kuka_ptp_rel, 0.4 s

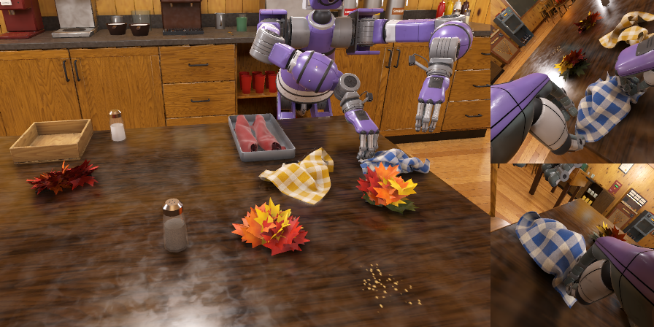R joints 126 12 -113 84 42 -52 86, 639 63 771, 16 4 -99, 96 24 17, 0, tips 15 48 121, 21 56 125, 4 53 124, -13 51 121. L joints 136 48 -104 83 93 -48 7, 656 204 875, 0 0 -100, -88 48 0, 31, tips 15 -24 124, 21 -70 125, 4 -70 125, -13 -70 122. Torso joints 290. Base. Camera 1686 -321 1258, -90 1 -44, 2 100 0

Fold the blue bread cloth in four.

R: PTP_REL {A1 0.94, A2 -2.57, A3 1.76, A4 -3.26, A5 6.73, A6 -5.55, A7 -0.60}
R: GRIP(12.8)
R: SET_thumb({thumb_x -1.9, thumb_y -23.5, thumb_z 7.0})
R: SET_index({index_x 0.8, index_y 13.8, index_z 4.4})
R: SET_middle({middle_x -0.1, middle_y 9.0, middle_z 2.2})
R: SET_ring({ring_x 0.0, ring_y 8.8, ring_z 0.0})
L: GRIP(31.4)
